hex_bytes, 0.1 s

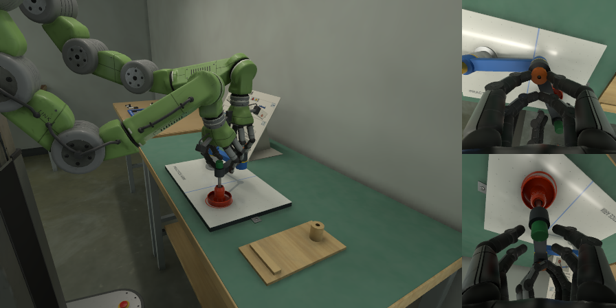R -10 328 734, 19 92 33, -86 -1 51, 44, tips 19 -30 147, 18 30 146, -18 30 147, -18 -29 146. L 28 316 818, -1 100 0, 63 0 -78, 18, tips 18 17 146, 18 -17 146, -18 -5 141, -18 5 141. Base. Camera 461, 1 38 93, 100 -2 0

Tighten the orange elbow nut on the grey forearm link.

800800800800800800A668008008008008008008008008008008008008017FB8067F580581DF7F800800800800800800800800800800800800800800800
